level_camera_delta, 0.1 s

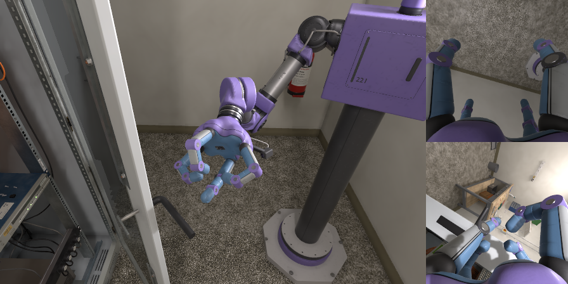R -6 396 324, -27 35 -90, -45 -87 -20, 14, tips 0 0 179, 34 0 132, 0 34 132, -34 0 132. L 524 690 102, 0 100 0, -89 0 45, 195, tips 0 110 179, 110 0 179, 0 -110 179, -110 0 179. Camera 1582, 1 63 78, 100 -2 0

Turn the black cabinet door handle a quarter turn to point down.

R497501497501502500499t500500500i500500500m500500500r500500500 L500500500
